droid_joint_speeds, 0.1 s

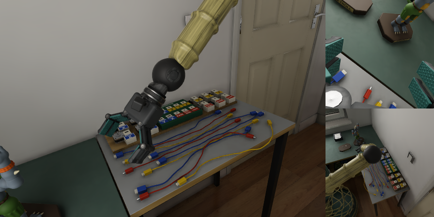R joints 118 7 51 112 128 0 -42, 596 290 868, 3 76 -65, 93 21 29, 112. Torso joints 552. Base. Camera 182 390 1174, 76 -46 -46, -56 -82 -11

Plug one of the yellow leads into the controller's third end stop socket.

[0.03, -0.02, -0.34, 0.08, 0.20, -0.79, 0.39, 0.00, -0.014, 0.000, 0.000, 0.00]
